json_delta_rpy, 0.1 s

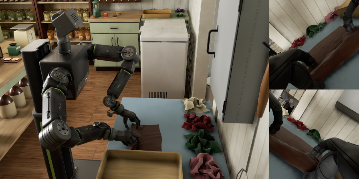R 419 -195 791, 39 23 -89, 89 13 43, 44, tips 13 11 105, 20 67 105, 6 68 105, -8 34 55, -18 33 50. L 404 -52 781, 20 -10 -98, -98 -4 -19, 39, tips 13 -13 105, 20 -65 105, 5 -65 106, -8 -34 56, -18 -33 50. Base. Camera 596 -1253 1675, -13 87 -47, 99 13 -3

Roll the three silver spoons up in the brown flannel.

{"right": {"position": {"x": 0.2, "y": 0.1, "z": -1.6}, "grip": 0.49, "thumb": {"thumb_x": -0.1, "thumb_y": 2.6, "thumb_z": 0.0}, "index": {"index_x": 0.0, "index_y": -1.0, "index_z": 0.0}, "middle": {"middle_x": 0.0, "middle_y": -1.0, "middle_z": 0.0}}, "left": {"position": {"x": 0.1, "y": -0.3, "z": -0.8}, "grip": 0.42, "thumb": {"thumb_x": 0.1, "thumb_y": -2.9, "thumb_z": -0.5}, "middle": {"middle_x": 0.0, "middle_y": 1.5, "middle_z": -0.5}}}
